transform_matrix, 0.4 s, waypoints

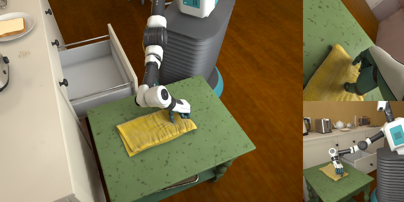R 569 165 554, 9 15 -98, -81 59 1, 32, tips 15 14 125, 15 79 126, 6 44 74, -10 40 66, -21 39 60. Camera 1096 311 1383, -53 -29 -80, -48 88 0
matrix: -0.584 -0.807 0.091 0.569 -0.793 0.590 0.148 0.165 -0.173 0.014 -0.985 0.554; gripper: 0.032; thumb: 0.015 0.014 0.125; index: 0.015 0.079 0.126; middle: 0.006 0.044 0.074; ring: -0.010 0.040 0.066; little: -0.021 0.039 0.060

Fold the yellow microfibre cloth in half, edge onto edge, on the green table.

matrix: -0.586 -0.805 0.089 0.568 -0.791 0.593 0.149 0.165 -0.173 0.017 -0.985 0.551; gripper: 0.024; thumb: 0.015 0.020 0.125; index: 0.014 0.074 0.126; little: -0.022 0.039 0.059
